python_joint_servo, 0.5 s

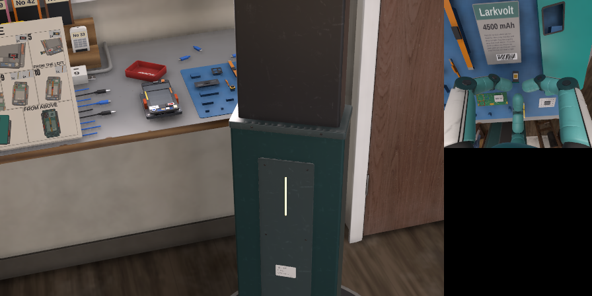R joints -17 -2 99 36 -82 112, 364 149 29, 0 -2 -100, -9 -100 2, 18, tips 0 -19 136, 14 8 136, -15 8 135. Torso joints 821. Base. Camera -1395 -237 979, 80 24 -55, 26 -96 -5
arm.servo_j([-0.293, -0.028, 1.731, 0.625, -1.438, 1.949])
arm.gripper.move(0.018)
arm.move_thumb(0.000, -0.019, 0.136)
arm.move_index(0.014, 0.008, 0.136)
arm.move_middle(-0.015, 0.008, 0.135)
torso.move(0.821)
base.move(0.000, 0.000, 0.000)

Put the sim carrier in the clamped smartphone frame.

arm.servo_j([-0.297, -0.039, 1.738, 0.639, -1.415, 1.970])
arm.gripper.move(0.021)
arm.move_thumb(0.000, -0.018, 0.137)
arm.move_index(0.016, 0.009, 0.137)
arm.move_middle(-0.016, 0.009, 0.137)
